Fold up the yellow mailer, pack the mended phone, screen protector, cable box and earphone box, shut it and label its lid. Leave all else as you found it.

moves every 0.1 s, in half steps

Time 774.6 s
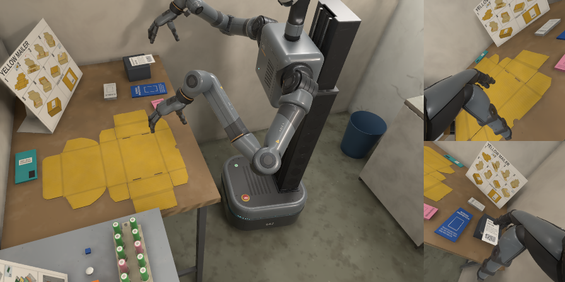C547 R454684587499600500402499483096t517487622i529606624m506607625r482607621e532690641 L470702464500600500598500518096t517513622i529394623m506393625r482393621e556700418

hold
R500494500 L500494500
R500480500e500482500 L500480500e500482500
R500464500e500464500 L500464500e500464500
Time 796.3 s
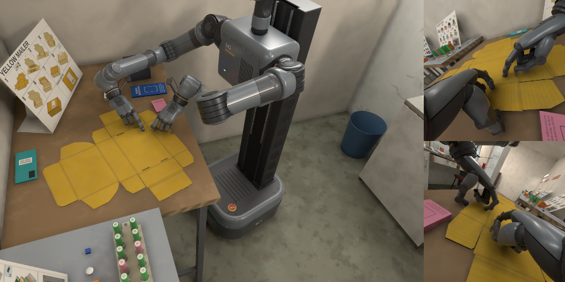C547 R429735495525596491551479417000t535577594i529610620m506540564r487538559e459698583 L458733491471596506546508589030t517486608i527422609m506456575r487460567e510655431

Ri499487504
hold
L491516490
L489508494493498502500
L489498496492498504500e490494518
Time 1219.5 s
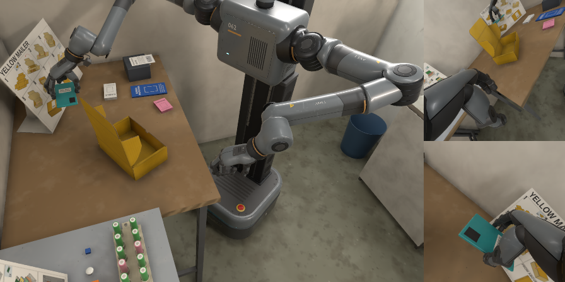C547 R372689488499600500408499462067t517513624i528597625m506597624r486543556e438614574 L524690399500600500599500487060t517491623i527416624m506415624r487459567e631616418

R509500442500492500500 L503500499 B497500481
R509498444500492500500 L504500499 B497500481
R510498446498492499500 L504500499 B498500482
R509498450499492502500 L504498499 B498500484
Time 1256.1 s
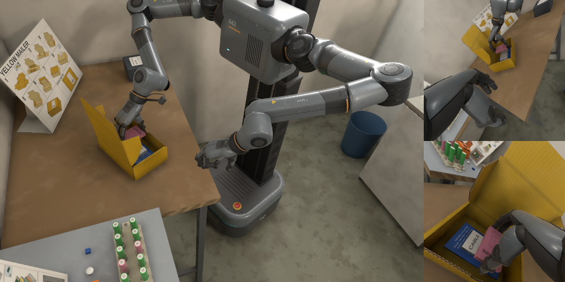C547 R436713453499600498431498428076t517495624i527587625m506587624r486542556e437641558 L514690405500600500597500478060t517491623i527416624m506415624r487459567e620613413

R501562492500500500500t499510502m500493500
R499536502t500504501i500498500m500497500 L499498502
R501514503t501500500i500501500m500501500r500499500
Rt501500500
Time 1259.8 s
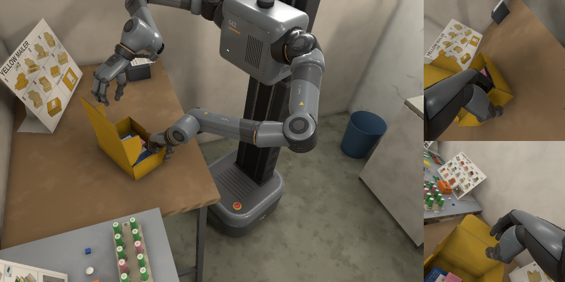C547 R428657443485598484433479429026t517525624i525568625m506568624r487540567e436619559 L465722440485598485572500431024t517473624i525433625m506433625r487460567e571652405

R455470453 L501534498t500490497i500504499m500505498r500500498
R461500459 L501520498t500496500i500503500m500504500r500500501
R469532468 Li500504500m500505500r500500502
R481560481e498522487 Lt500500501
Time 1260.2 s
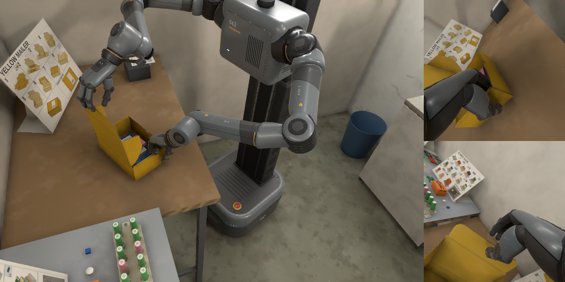C547 R420659435485598485433479429026t517525624i525568625m506569624r487540567e436621552 L464723440483597485572502431015t517468623i525437624m506437625r487460564e571654406

R493570496 Lt500497500i500504500m500499500
R499550502 L506518496t500496500i500504500
Lt500496500i500499500
Lt500496500i500499500
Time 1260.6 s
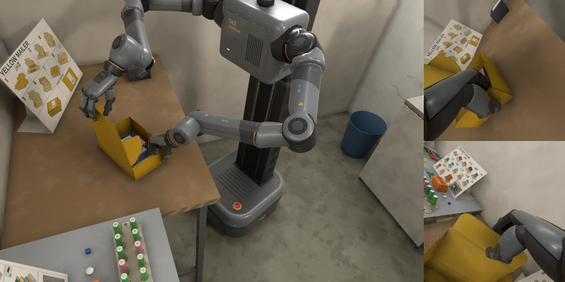C547 R420668435485598484433478429026t517525624i525568625m506569624r487540567e435625552 L464723440483597485572502431011t517465623i525438625m506436625r487460564e571654406

Rt500502500i500498500m500499500 Lt500496500
R499502497t500505500i499495500m500496500 Lt500496500
Ri499495500m500496500 Lt500496500
Rt500504500i499494500m500495500 Lt500499500i500501500m500501500
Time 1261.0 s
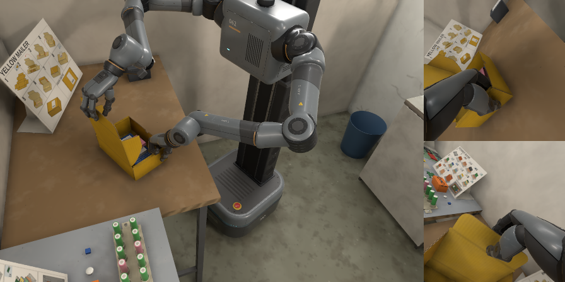C547 R420668435485598484433478429018t517530624i525563625m506565624r487540567e435625552 L464723440483597484572502431008t517461624i525437625m506436625r487460564e571654406

Rt500504500i499494500m500495500 Lt501490496i499507498m500506498r500500501
Rt500504500i499494500m500495500 Lt502479490i499512496m500511495r500500499
Rt500504500i499494500m500495500 Lt504472485i499515494m500514493r500500497
Rt500504500i499494500m500495500 Lt504473486m500512494r500500498
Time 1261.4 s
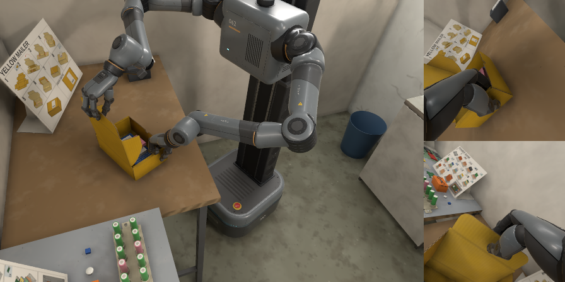C547 R420668435485598484433478429006t517534624i524556625m506559624r487540567e435625552 L464724440483597484572501430004t517460623i525440624m506439623r487458562e571654406

Rt500504500i499494499m500495500 L506516496502498494500t504472486m500511495r500499498
Rt500505500m500495500 Lr500499498
Rt499500500i500498499m500495500 Lr500499498
Rt501509497i500494498m500497498r500500499 Lr500500498
Rt502520491i499489495m500493495r500500497
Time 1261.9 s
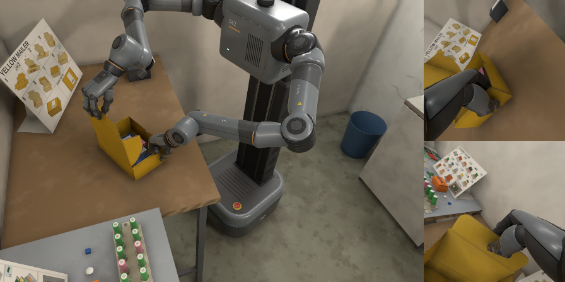C547 R420668435485598484433478429001t517536624i524553625m506553625r487540567e435625552 L464724440485598484572500431003t516459622i525440624m506439623r486456560e570653406

Rt504530486i499484493m500489493
Rt504529486m500488493r500500497
Ri499483493r500500497
Rr500500497
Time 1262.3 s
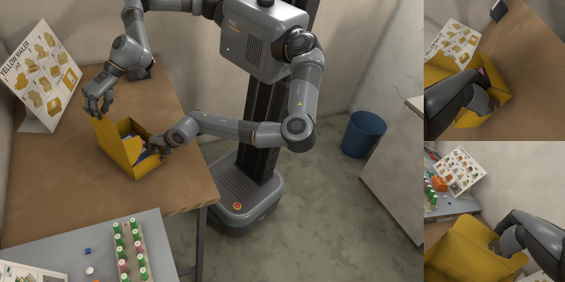C547 R420668435485598484433478429000t516539623i524552625m506553624r487540562e435625552 L464724440485598484572500431003t516459622i525440624m506439623r486456559e570653406

Rr500500497
hold
Ri499483492r500501497
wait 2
Rt505528487r500501499
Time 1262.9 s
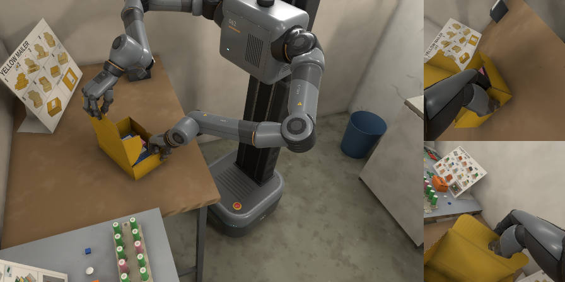C547 R420668435485598484433478429000t516539623i524552625m506553623r487541558e435625552 L464724440485598484572500431003t516459622i525440624m506439623r486456559e570653406

hold
R499498496
hold
hold
hold
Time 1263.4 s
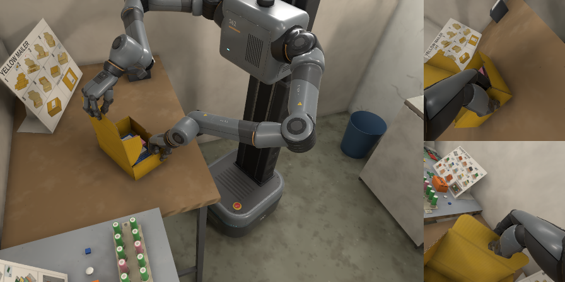C547 R420668435485598484433478429000t516539623i524552625m506553623r487542557e435625551 L464724440485598485572500431003t516459622i525439624m506439623r486456559e570653406

R499500502488500511500
R503502505478500522500
R506502508475500523500
R506502506478500522500
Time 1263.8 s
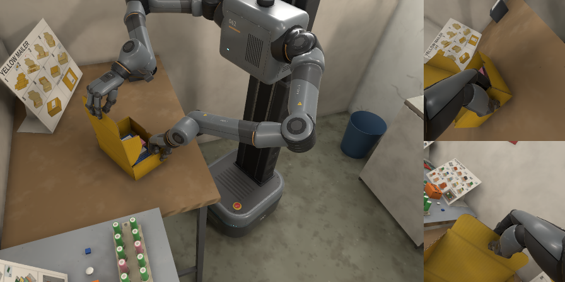C547 R421668436472591470437459434000t517538623i524552625m506553623r487542557e435629556 L464724440485598484572500431003t516459622i525439624m506439623r486456559e570654406

R505502504478500522500
R505502504478500522500e502524518
R503502505478500522500 Lt506473487i499514495r500501498
R503502505476500521500
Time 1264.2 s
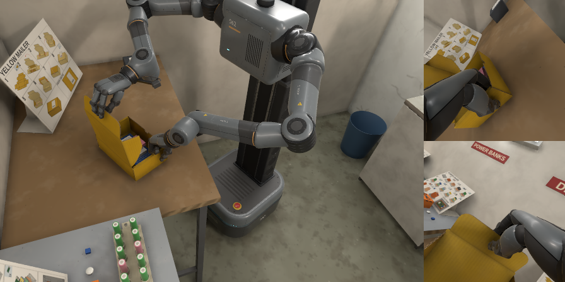C547 R422668437459580457445440442000t517538623i524552625m506553624r487542557e436635560 L464724440484598485572501431003t517459622i525439624m506439623r486456558e570654406

R504502508475500523500
R507502511472500526500m500490494r500501499
R508504513471500528500
R508504513471502528500e508534507
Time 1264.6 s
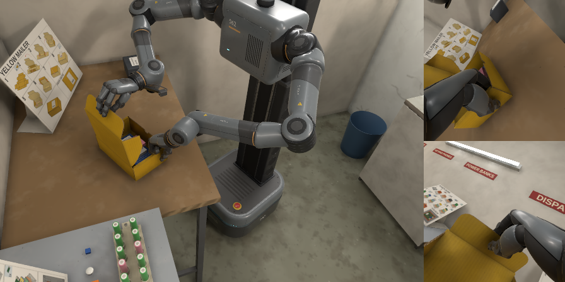C547 R424669439446562443457422455000t517538623i524552625m506553624r486543556e438644563 L464724440484598485572501431003t517459623i525439624m506439623r486456557e570654406

R508506513469502528500e508530503
R506508513469500528500
R506510513471500528500
R506510513472502526500
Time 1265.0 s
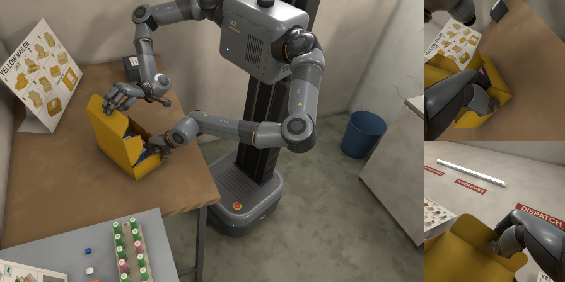C547 R427670441436539433473408472000t517538623i524552625m506553624r486543556e439650563 L464724440484598485572501431003t517459623i525439624m506439623r486456557e570654406

R506512513478502520500 L505514497
R507514511487500513500t504523491i499487494m500492496
R507516511499500502500t501508498i500496499m500497499
R507520511508500494500t500499500i500501500m500500499
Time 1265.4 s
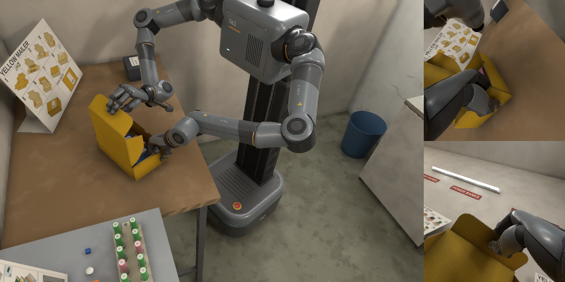C547 R429672444435531431478405477000t517539623i524554625m506554625r486543556e441654563 L464724440485598485572500431003t517459622i525439624m506439623r486457557e570654406

R507528511t500497500m500500499 L505514497503498497500
R506536508503500497500t500499500i500498499m500498499 L505514497504498495500
R504540506t500499500i500498499m500498499 L507514498504498493500
R503546505t500496500i500499498m500499498e504512495 L507512498505496491500
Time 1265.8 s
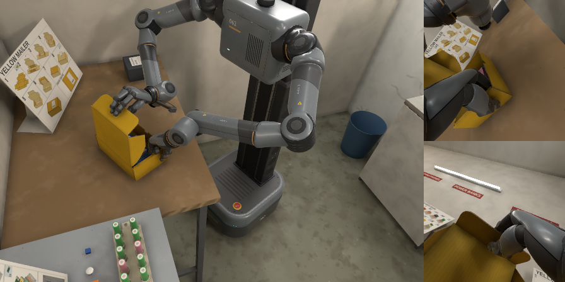C547 R431677447435533431478406476005t517537623i525559626m506559625r486543556e442656565 L464724440486598486573500431003t517459622i525439624m506439623r486457557e570653406

R501546503t500490500i501508499m500505498r500498504 L506512500505494491500
R498544499t500496500i500503498m500501498r500499505 L506512500506494489500
R497544497t500494501i501505498m500504499r500499505 L508510501506494487500
R494544494t500496501i500502498m500501499r500499505 L508510501509492486500
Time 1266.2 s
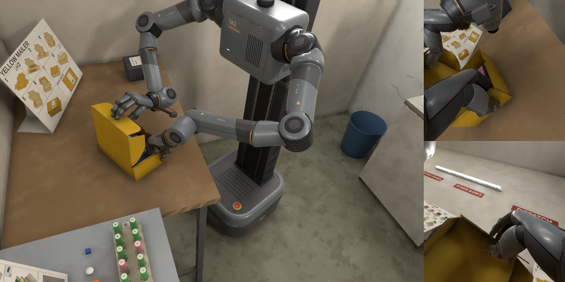C547 R432684447435532431478405477024t517529624i526569625m506571625r487542561e442658564 L464724441492599487575498434004t516460623i525440624m506439623r486456556e568653406

R487542487t500490500i501507497m500505498r500499505 L509510503510490484500
R480538483t500495500i500502498m500498498r500499504 L509508503510488482500
R478534478t500491500i501505499m500502498 L508508501510486482500
R478532478t500492500i501507500m500503498 L508508501508486482500t508471486m500510496
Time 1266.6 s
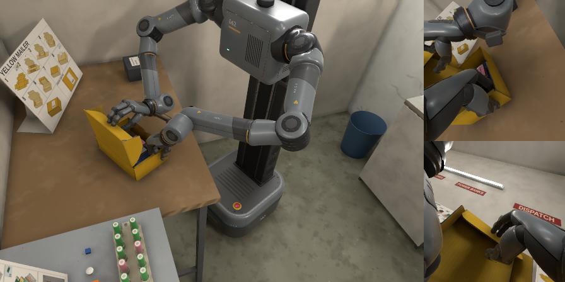C547 R428690443435533431478405476041t517520624i526577623m506579624r487540566e443661561 L464723441501600490579493440004t515461623i525441624m506439623r486457556e566652407

R477532480i501507501r500500501 L508508501508486484500
R482528483t500497500i500503501m500499499 L508508501509488486500
R505508504i500500501m500496500e497494501 L509510499507496492500
R526486528i500498501m500494501 L510512497504502499500
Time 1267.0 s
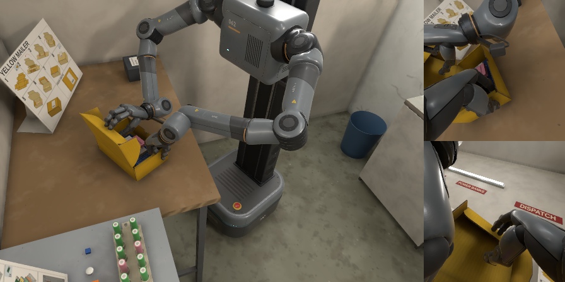C547 R428692443435533431477406476050t517515624i527582624m506583623r487540567e444662558 L465723442505599491581490442004t515461623i525441624m506439624r486457556e564652407

R531472534i500497501m500493501 L510512497504506506500t510470485i499511496r500500501
R525468525 L510514497502508507500
R511466510i500497500m500495500 L508514496502508507500
R500466500 L506514496499508508500
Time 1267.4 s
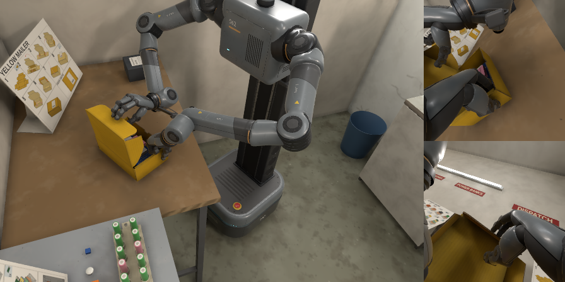C547 R432684447435534432477406475046t517515624i526579625m506577624r487540567e443659564 L465723441497599490577496437004t517460623i525440624m506439624r486456556e567653406

R494468494 L506516496497508509500
R491474490 L504516495497508508500
R492486493500502500500m500501500 L502516494499506504500
Rm500502500 Lt507472486i499514494
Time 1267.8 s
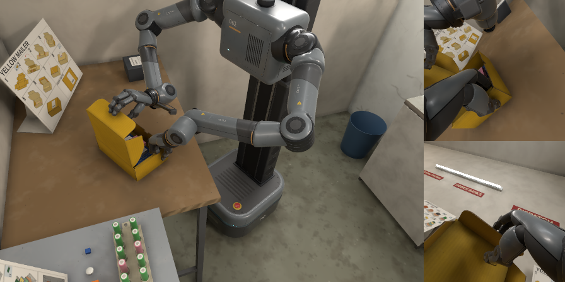C547 R431679446435534432477406475045t517515624i526578624m506576624r487540567e442657565 L465723441490599488574499433003t517459623i525439624m506439624r486457557e569653406

hold
R496502499 L501514496
hold
hold
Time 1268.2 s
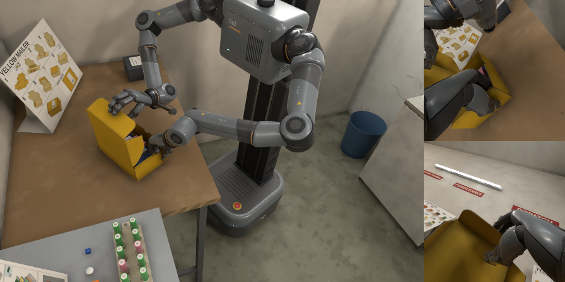C547 R431679446435534432477406475046t517516624i526578624m506578624r487540567e442657565 L465723441491599488574499433003t517459623i525439624m506439624r486457557e569653406

hold
R497504497
hold
L501514496
hold
R499502497 L502514494501498498500
R506494506506500494500t500498500i500502500m500502500e495484509 L500516494498506487500t503486495i499507498m500505498
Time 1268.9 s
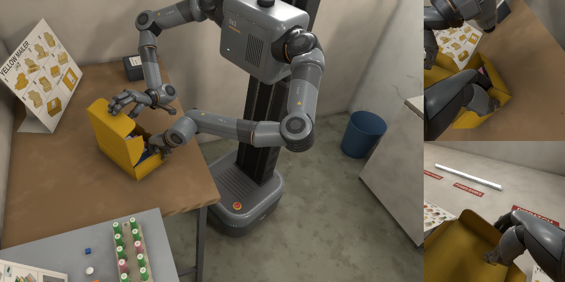C547 R431680446435534432477406476046t517516624i526578624m506578624r487540567e442657565 L465723441491599489574499433003t517459623i525439624m506439624r486457557e569653406

R518478521518498485500 L496516494494520462500t500501500i500501500m500501500
R519464525527498475500 L496516494495522454500i500499500m500499500
R510458514534500467500 L497514497499512466500t499502500m500498500
R504454499539500465500e486438516 L501508496498502480500t500501499i500499499m500497500
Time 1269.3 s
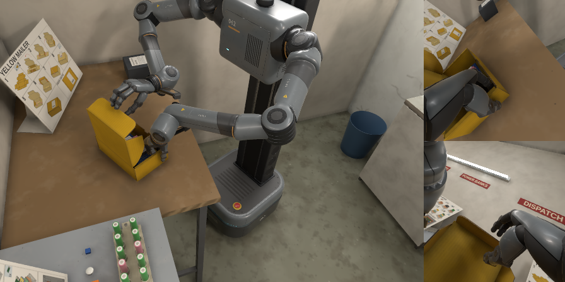C547 R434675451441552438464415462049t516514624i527580624m506580624r487540567e440648572 L464724441511598485563481424008t517462623i525437624m506439624r486457556e555649409

R502454488542498464500e484428497 L504506495494496492500t500501499i500498500m500497500
R494456481542498464500 L499484489491490501500t500506499i501494500m500494500r500500502e500480494
R485462476540498463500 L487444481487488513500t500516501i501488501m500489501r500501505
R480470472540500463500 L484426478491478527500t500517501i501485501m500488501r500503507
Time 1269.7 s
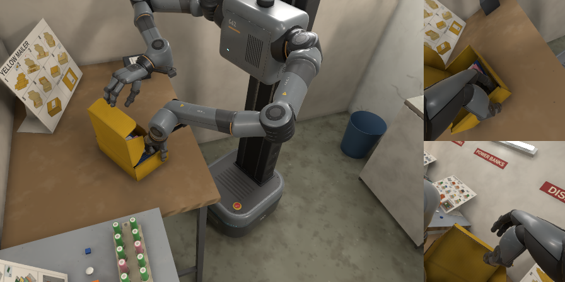C547 R434666449460582458445443439050t516514624i527580624m506580624r487540567e437633569 L464722439515597481565476428017t517467622i525433624m506433624r486457557e555645408

R475480468540500463500 L499446485498466537500i501491501m500493501r500502507
R474492466542498464500 L514468490506460544500i500498500m500498500r500501506
R472502463542498464500 L518476491513460549500i500503500
R472512465540500463500 L520482492518462546500i500503500
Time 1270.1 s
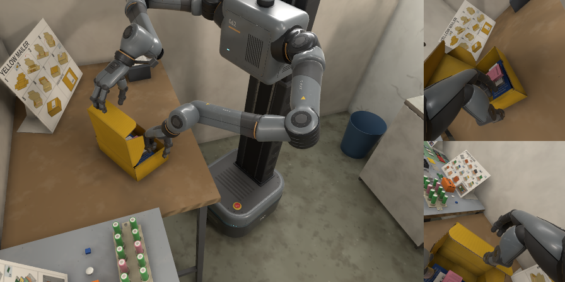C547 R428663441489599490434486426050t516514624i527580624m506580624r487540567e435624555 L463710435488598482587502451041t517481623i526423625m506424624r487459566e573647404

R470520469540500463500 L525494489522464541500i500502500
R475530475538500464500 L527508490525466538500r500501500
R483540482534500467500e515498418 L528524493526470534500
R496544494524500481500t500499500i500501500m500501500e511504455 L523534495523476527500
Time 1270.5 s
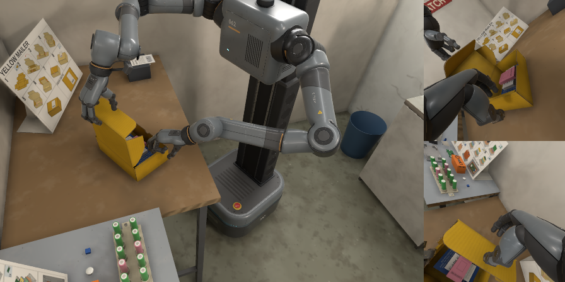C547 R424670437517597519436525427050t516514624i527580624m506580624r487540567e438622537 L468711434464593494591534478041t517482623i526425625m506425624r487460566e594664411

R508538509503500499500e498512506 L512538496518486517500
R513530519489500509500t500503500i500499500m500499500e490516535 L504530499513496506500
R515528524485500512500t501508499i500496500m500497500r500500498e490510549 L499514502508500501500
R518534527490500509500t500501500i500499500m500499500r500499500 L500512500507502498500i500502500
